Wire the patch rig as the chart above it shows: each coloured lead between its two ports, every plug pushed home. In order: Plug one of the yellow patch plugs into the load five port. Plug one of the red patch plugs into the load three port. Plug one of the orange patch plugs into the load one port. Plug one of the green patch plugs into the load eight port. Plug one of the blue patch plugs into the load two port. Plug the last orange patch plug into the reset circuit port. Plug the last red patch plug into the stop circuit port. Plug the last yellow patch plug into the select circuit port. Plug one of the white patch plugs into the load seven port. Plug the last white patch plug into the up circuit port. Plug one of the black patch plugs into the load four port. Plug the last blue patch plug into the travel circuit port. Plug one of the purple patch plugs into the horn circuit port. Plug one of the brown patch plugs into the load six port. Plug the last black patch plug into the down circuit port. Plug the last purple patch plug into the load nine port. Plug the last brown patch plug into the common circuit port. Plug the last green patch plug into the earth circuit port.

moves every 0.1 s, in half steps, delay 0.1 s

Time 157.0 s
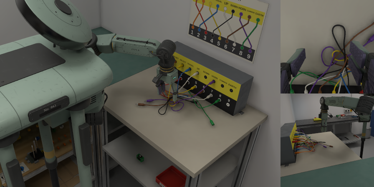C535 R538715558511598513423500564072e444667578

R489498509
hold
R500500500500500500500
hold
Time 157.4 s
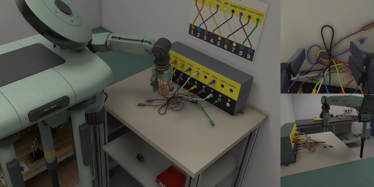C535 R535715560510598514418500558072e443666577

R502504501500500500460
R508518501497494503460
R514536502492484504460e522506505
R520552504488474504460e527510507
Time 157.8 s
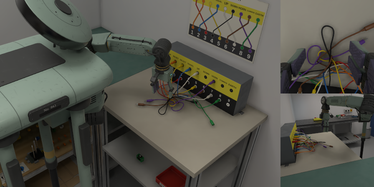C535 R536716560509599514417500556068e444667578

R522556503485468506460
R520558502485468508467
R518560502485470506500
R512560502491478503500
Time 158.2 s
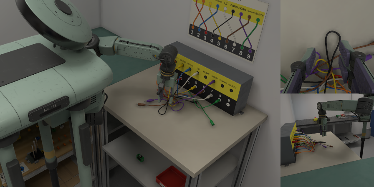C535 R540728561502600505407500538035e451670579

R506558502496488501500
R502550501498494499500e503522505
R501538498e501512503
R498520499
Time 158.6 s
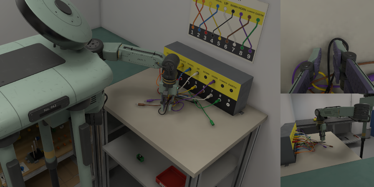C535 R542740561500600500404500527020e453677581

R499506502
R503500511
R506500519
R508500526
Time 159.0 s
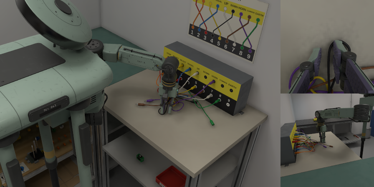C535 R542743563501600500404500527020e453678581

R507500523
R504500514
R501500504
hold
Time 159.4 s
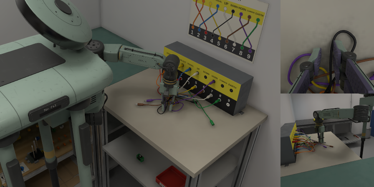C535 R543743567500600500404500527020e454678582

hold
R497504501
R496508501500500500480
hold
hold
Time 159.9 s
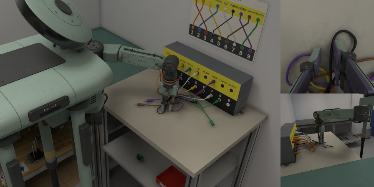C535 R542743567501600500404500527018e453679582

R500500500
hold
hold
R498500499500506500500
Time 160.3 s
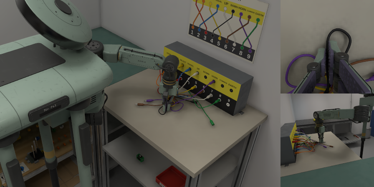C535 R542744567501600500404500527003e453679582

R490498492500534500500
R482496484500564500500e485504499
R477494480500584500500e484504499
R480494483500588500500e485508499
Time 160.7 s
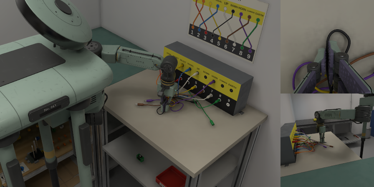C535 R540743565501600500417501555003e451680582

R482496486499588502500e485512501
R482498486499590502500e489512501
R484496486500590500500e489514501
R482496484500592500500e487512500
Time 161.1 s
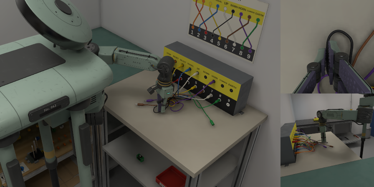C535 R536742561500600500475500597003e447682582

R482496486500590500500
R482496484500590500500
R480494483500588500500e485512499
R479496480502580501500e484504499
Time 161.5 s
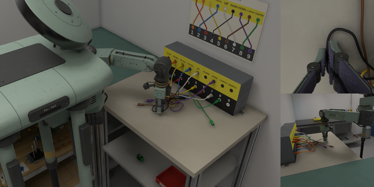C535 R532741558501600500531500595003e445685582

R485496487500550500500e490504499
R493498496499520502500
hold
R500502500
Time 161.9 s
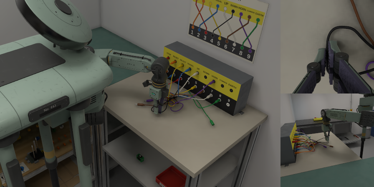C535 R530740556500600500558500581003e443686582

hold
hold
R502508501
R503514499
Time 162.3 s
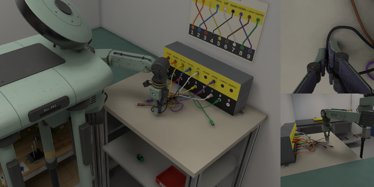C535 R530741556500600500558500581003e443686582

R503518499
R501514498501500498514
R500510500501500498512
R500504500500500500500
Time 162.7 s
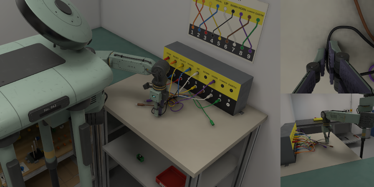C535 R530744556500600500558500581007e443688582

R500500500
R502500501500496500500
R510498501500470500500
R519500500500442500500
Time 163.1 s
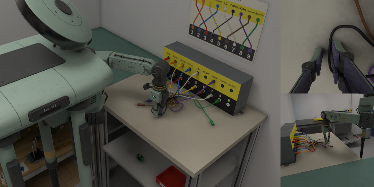C535 R530744556500600500556500583015e443688582

R523500501500426500500e523484501
R522500505500422500500e519478500
R518498508500420500500
R516498509500420500500
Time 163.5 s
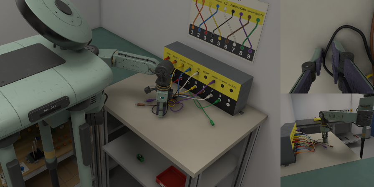C535 R535744557500600500506500600015e448685582

R513498511500418500500
R512498515500420500500e509486499
R512498515501420498500e507484498
R511498516501418498500e505484497
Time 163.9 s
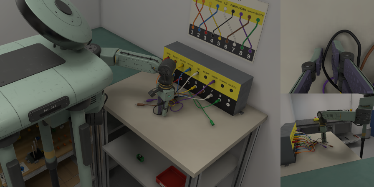C535 R538744559500600500443500582015e450682582

R511498518500422500500e507486498
R514496521500426500500e509488499
R517496527500448500500e511492499
R514496528500476500500
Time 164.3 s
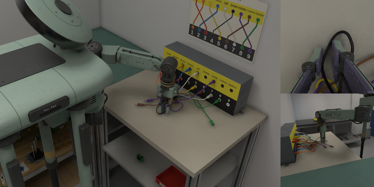C535 R541743564500600500411500545015e452680582

R508496520
hold
R500500500501500498500
hold
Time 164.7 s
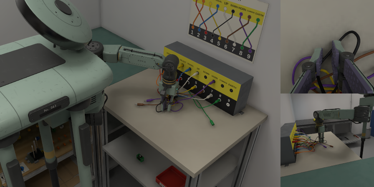C535 R542743566500600500410500543015e453680582

R500500500
hold
R500496500500500500509
R501472498
R500446500500496500500
